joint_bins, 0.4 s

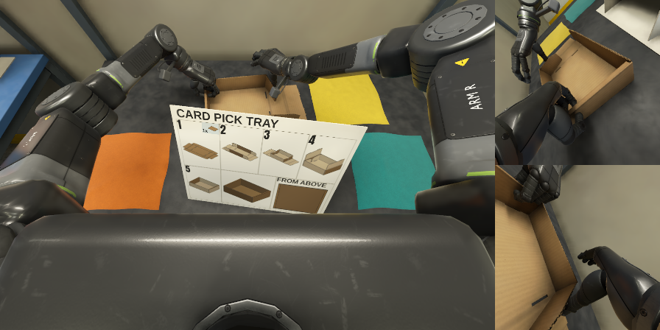R joints 94 19 -134 71 144 13 -48, 660 -64 65, 47 9 -88, 58 71 39, 96, tips 15 -12 123, 21 106 124, 4 106 125, -13 106 122, -28 105 102. L joints 68 25 -69 49 101 -73 -75, 573 156 35, 0 5 -100, -1 100 5, 1, tips 19 -35 106, 19 -55 106, 6 -46 61, -10 -43 56, -22 -42 51. Torso joints 326. Base. Head 0 66. Camera 60 1 573, 39 0 -92, 0 -100 0

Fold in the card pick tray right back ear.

116 134 155 127 102 107 133 255 128 128 128 128 128 128 128 128 128 128 128 128 128 128 128 128 128 128 128 128 128 128 0 128 128 128 128 128 128 128 128 128 128 128 128 128 128 128 128 128 128 128 128 128
